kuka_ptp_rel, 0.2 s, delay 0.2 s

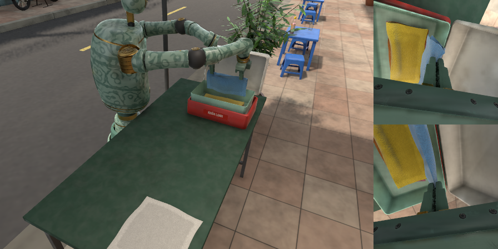R joints 105 19 -95 48 -101 91 -146, 679 -145 236, 16 26 -95, 52 80 31, 3. L joints 109 -9 -96 63 130 -121 79, 532 -47 235, 16 25 -96, 52 80 29, 3. Torso joints 293. Base. Camera 175 -1409 854, 12 80 -59, 99 -14 2

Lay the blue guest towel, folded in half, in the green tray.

R: PTP_REL {A1 -1.46, A2 0.54, A3 -0.54, A4 1.04, A5 -0.42, A6 -1.28, A7 0.83}
R: GRIP(0.0)
L: PTP_REL {A1 -2.11, A2 -0.14, A3 -0.34, A4 0.24, A5 -2.42, A6 2.00, A7 -0.31}
L: GRIP(2.8)
